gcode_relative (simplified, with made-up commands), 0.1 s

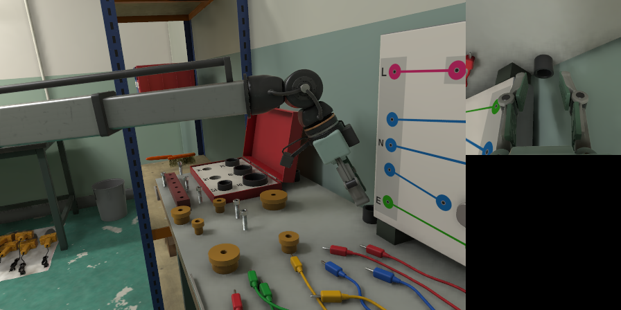R 1015 -402 60, 38 -27 -89, 57 82 0, 42. Camera 611 -871 310, 30 92 -26, 94 -33 -8

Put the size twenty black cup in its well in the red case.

G91 G1 X0.6 Y-1.0 Z-1.0 A0.0 B0.0 C0.0 S41.7
